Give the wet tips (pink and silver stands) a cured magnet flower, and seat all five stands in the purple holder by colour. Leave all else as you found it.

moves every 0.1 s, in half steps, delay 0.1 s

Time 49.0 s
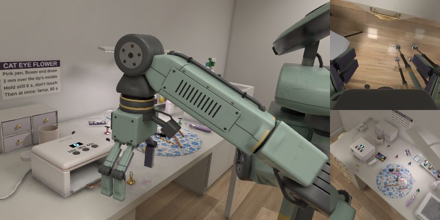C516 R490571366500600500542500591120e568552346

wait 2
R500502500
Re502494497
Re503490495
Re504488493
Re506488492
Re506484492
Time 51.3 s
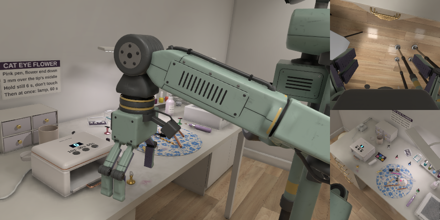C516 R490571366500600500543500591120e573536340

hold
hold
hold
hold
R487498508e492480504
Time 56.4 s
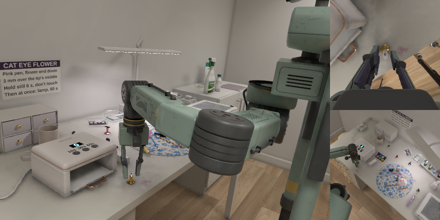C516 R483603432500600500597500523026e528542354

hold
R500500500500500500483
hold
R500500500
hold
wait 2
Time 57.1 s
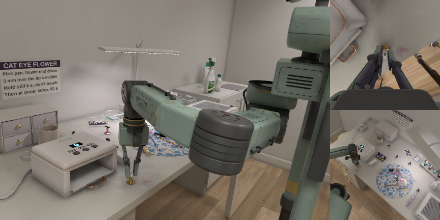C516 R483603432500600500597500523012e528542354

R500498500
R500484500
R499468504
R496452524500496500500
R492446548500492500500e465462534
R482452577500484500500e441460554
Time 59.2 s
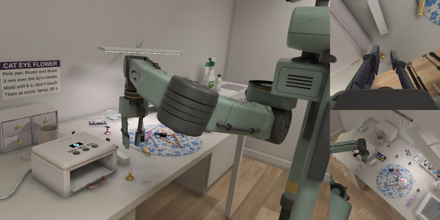C516 R481588450499600500593501538026e515531367

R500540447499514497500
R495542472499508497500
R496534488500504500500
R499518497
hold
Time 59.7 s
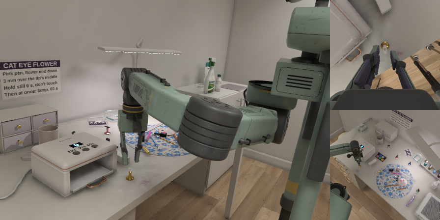C516 R482596438500600500596500528026e523538358

hold
hold
R500508500500498500500
R500516500500494500500
R500524500500492500500
R500528500500494500500
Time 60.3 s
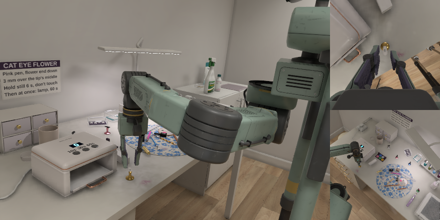C516 R482598438500600500596500529026e523539358

R500526500500496500500
R500518500
Re499496502
hold
hold
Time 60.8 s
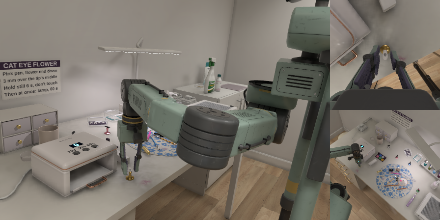C516 R482604438500600500595500532026e523541358

hold
R500500500500500500484
hold
hold
hold
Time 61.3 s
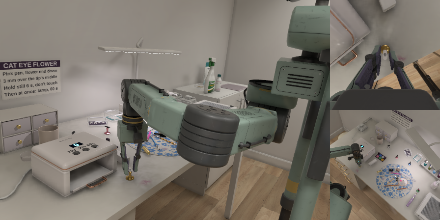C516 R482603438500600500595500532015e523541358

hold
hold
R500498500
R500486500
R501470503
R498454518500498500500
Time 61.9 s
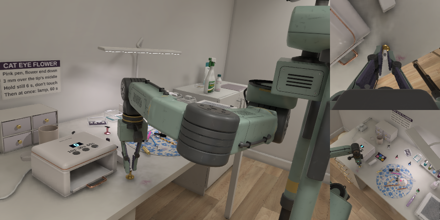C516 R482602438500600500595500532011e523540358

R496446538500494500500
R482452565500486500500e452464552
R470466586498482499500e436464573
R459482596498480499500e431474584
R452492596500478500500e434488586
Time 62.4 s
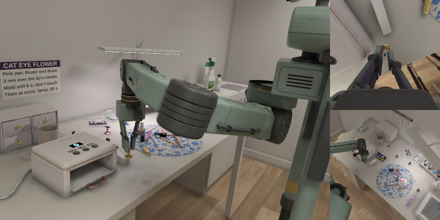C516 R476590456501600499590500544011e510532373

R448496595502476501500e440492588
R445500595502476501500e445496591
R443502594501476503500e450500594
R444506593501478503500e458502594
R449512586502482501500e465508587
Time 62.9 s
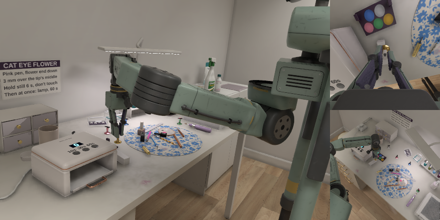C516 R463590478501600499580500560011e498531392

R453518577502484501500e471512582
R468524551501490503500
R483526525
R494518505
hold
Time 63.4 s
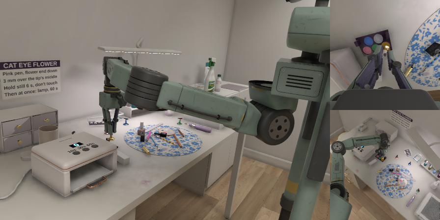C516 R455595492500600499574500567011e491533410

hold
hold
R504504498507498504500
R508510496512498511500
R509518494515500513500
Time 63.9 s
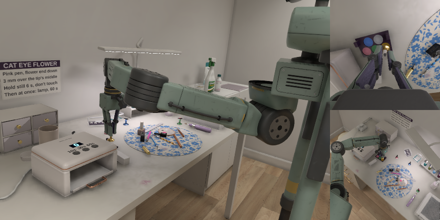C516 R455596492498600502573500568011e492534408

R507522497514500512500
R503522499507500507500
R500520500
R500514500
R501508498
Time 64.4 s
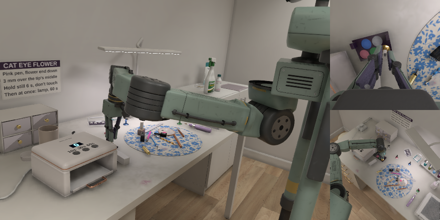C516 R457601491490599510574500568011e493538400

R502504497
R503502495499500497500
R500502500493500493500
R497504505486500488500e489492541
R496504507486500488500
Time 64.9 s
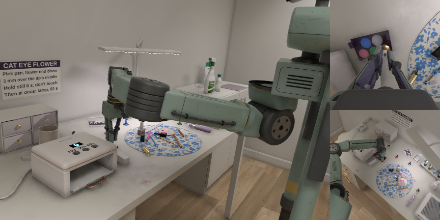C516 R457602491494600507574500568011e493538401

R497504505490500490500
R498502503493500493500
hold
hold
hold
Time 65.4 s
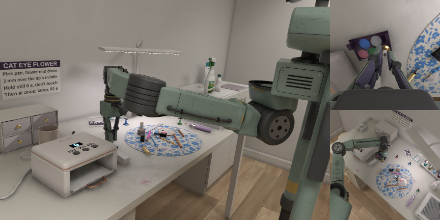C516 R456603492501600499574500568011e491537409

R500500500502500501506
hold
R500500500500500500500
R500500500
R500498500
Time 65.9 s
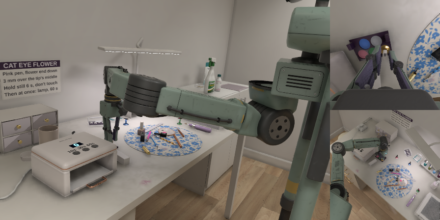C516 R456603492500600500574500568018e491538408

R500486500
R501472498
R510460492
R524456482e512470479
R549466468e519468457
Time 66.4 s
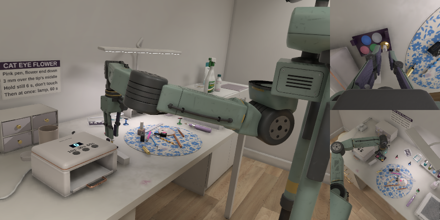C516 R458596491500600500574500568018e491535408

R570482451e526476438
R583496443e531486427
R589502440e535490424
R589504440e537492428
R590504438e539496428
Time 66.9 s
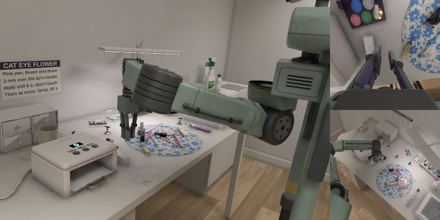C516 R477593478499600500574500568018e499529392

R585506442e539496435
R579506447e539496442
R559504460
R537504474
R518502488
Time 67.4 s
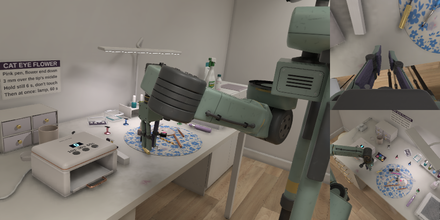C516 R496594464500600500574500568018e509528376

hold
hold
hold
B499502500
B498508500
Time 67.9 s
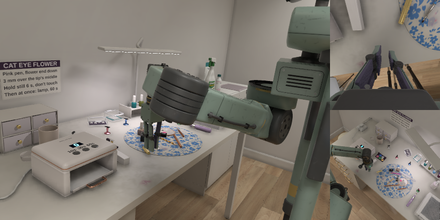C516 R497594464500600500574500568018e510528374

B495516500
B493524500
B491531500
B490536500
B489538500
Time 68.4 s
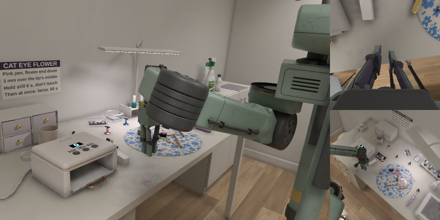C516 R496594452500600500574500568018e508528365

B488539500
B488538500
B490534500
B492528500
B494521500
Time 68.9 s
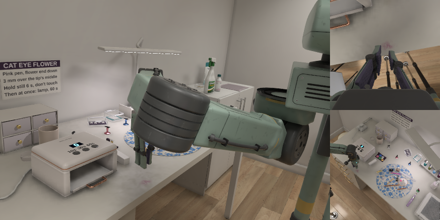C516 R492594431500600500574500568018e505528341

B496514500
hold
hold
hold
hold
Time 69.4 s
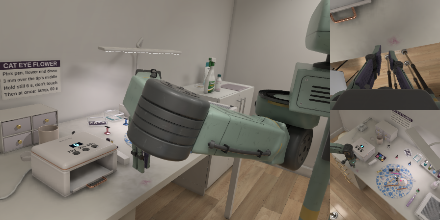C516 R492594427500600500574500568018e504529338

hold
R491498496500494500500
R478498493501486498500
R465496488504464498500
R459496486505442496500
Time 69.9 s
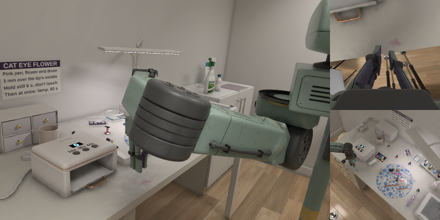C516 R489594426501600501568499573018e505529337

R457494485508426496500e517490485
R456496487509420497500e521486483
R460496487508420498500e521486483
R462498489510416500500e521488483
R462498489511416502500e522484486
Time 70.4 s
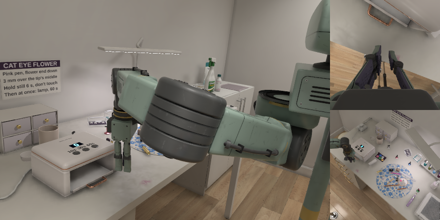C516 R478593423501600509507491599018e509527333

R462502489509416504500e515500486
R463506490509418504500e507518486
R462512491508418506500e504512491
R461520493505424506500e500498500
R465528495505432506500e497490508
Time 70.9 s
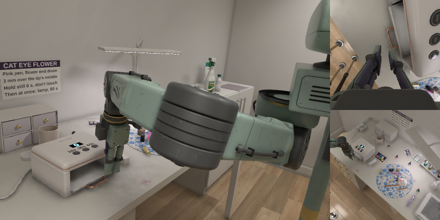C516 R467595420488598513433482572018e512527330

R475532498504456505500
R487530501501480503500
R494520501
R497506501502498501500
R500500500
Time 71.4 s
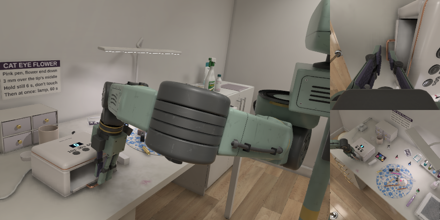C516 R463601420483598512420480557018e510527331

R502498501500500500500
R500500500
R500502500
R499514504
R497526512500502500500
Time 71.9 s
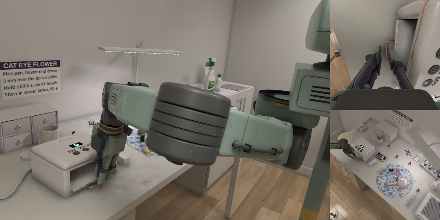C516 R463601420483598512420479556018e510527331

R494534513
R493534507
R496522502e494504505
Re499496502
R504500498
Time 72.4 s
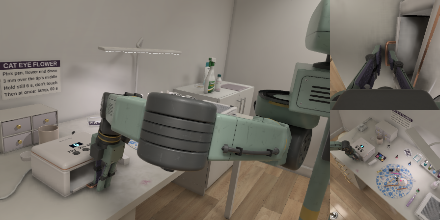C516 R462609422483598512420479557018e507531333

R510498492
R520500485
R532500478
R542500470
R551500464e544490464
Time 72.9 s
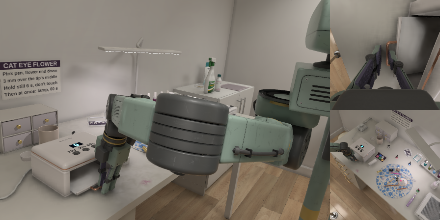C516 R467608418483598512420479557018e510530330

R556500461e549488463
R553500461e550490466
R547500467
R538500473
R528500480
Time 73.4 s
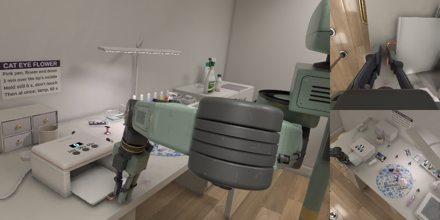C516 R480608409483598512420479557018e523528320

R519500486
R509490494
R504480498
R501472498
R502474497
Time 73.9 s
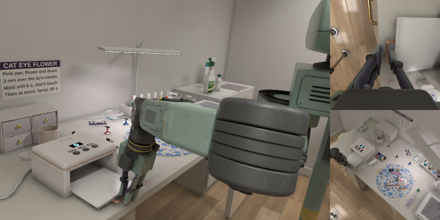C516 R484606406483598512420479557018e528527317

R501482498
hold
R500500500
hold
R502498501500500500524
R501488506500502500500
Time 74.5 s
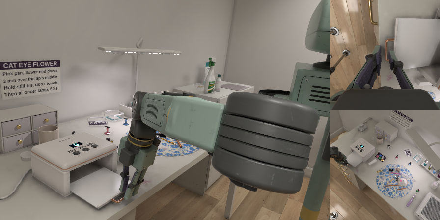C516 R484602406483598512420479557018e530526317

R503474514498506499500e489508502
R509466537496520495500e462516517
R514464568495536494500
R520470596491556492500
R526474615488572489500
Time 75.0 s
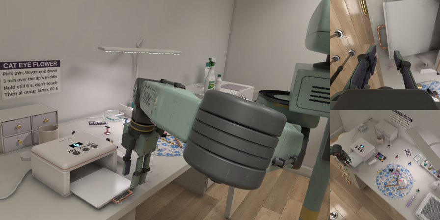C516 R486595416488599512432483571042e523527321

R529480621485576490500e390486623
R529482621483572493500e401480638
R526484612486562495500e423484631
R521488597489546498500e438508613
R515490566496524499500e455530576
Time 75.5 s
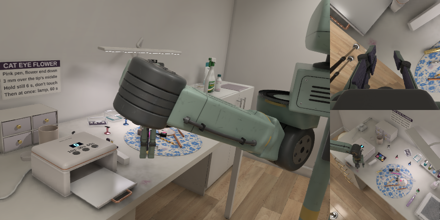C516 R493590447500600501486499599042e496523353

R510494543500510500500e472528544
R504498519e490510518
R501500506
hold
hold
B503497500
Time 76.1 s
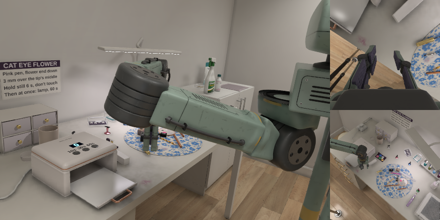C516 R495589454500600500494500600042e490527364

B511490500
B523481500
B533473500
B538468500
B538467500
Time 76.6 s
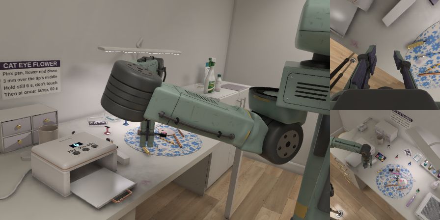C516 R491589464500600500494500600042e486527374

B532473499
B522481500
B510492500
hold
hold
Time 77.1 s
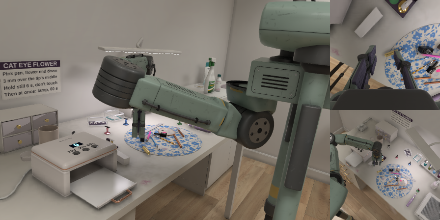C516 R483589482500600500494500600042e478527391

hold
hold
hold
hold
R491502513
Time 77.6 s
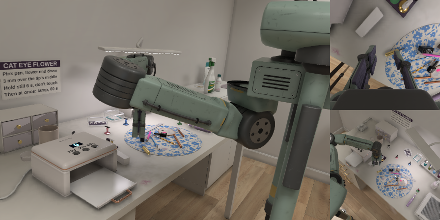C516 R483589481500600500494500600042e478527390

R478504529
R458508554
R444510575
R436512587e480510586
R433512592e485510594
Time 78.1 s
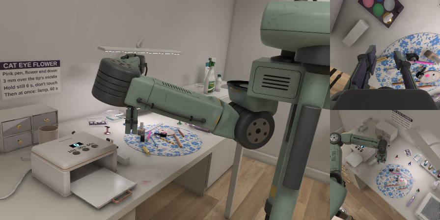C516 R474591494501600500494500600042e474530401

R429512594e489514599
R430514595e493520599
R435510589e499518594
R440506580e505516585
R459512557
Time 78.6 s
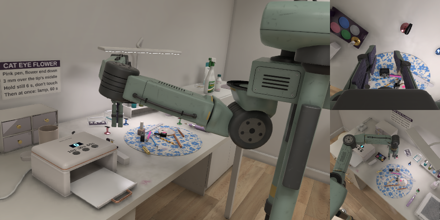C516 R456594517501600499494501600042e472534427

R478520533
R489514512
hold
hold
hold
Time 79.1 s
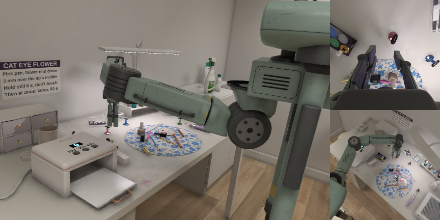C516 R452597524500600500494500600042e473537436

R491504506
R481510514
R471516521500502500500
R464522524500504500500
R470532519
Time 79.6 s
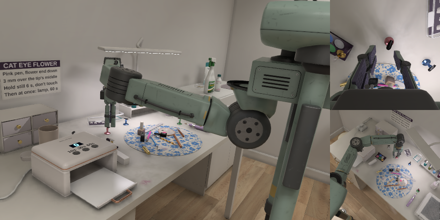C516 R447599527500600500495500600042e473539439

R486540510e502514511
R495542504e500514500
R497536501
R500528500
R500518500
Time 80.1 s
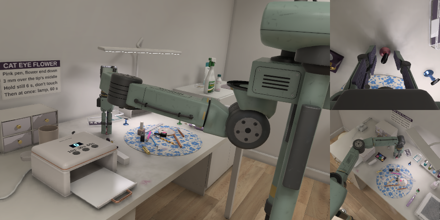C516 R444609529500600500496500600042e474544444

hold
R500502500
hold
hold
R500502500500500500482
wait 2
